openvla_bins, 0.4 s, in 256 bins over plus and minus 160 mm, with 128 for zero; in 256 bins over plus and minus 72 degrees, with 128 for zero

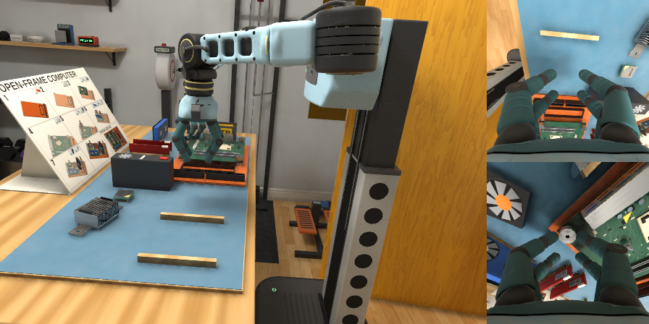R -193 -100 1206, -12 95 29, 73 28 -63, 24, tips 19 -21 130, 19 19 130, -19 20 130, -19 -20 130. L -102 -19 755, -7 93 35, -100 -5 -6, 31, tips 18 23 131, 19 -24 131, -19 -23 131, -19 23 131. Base. Camera 396, 6 -93 -35

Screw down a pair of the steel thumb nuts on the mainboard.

128 128 128 128 128 128 67 128 128 128 128 129 128 128 128 128 128 128 128 128 128 128 128 128 128 70 128 128 128 128 128 128 128 128 128 128 128 128 128 128 128
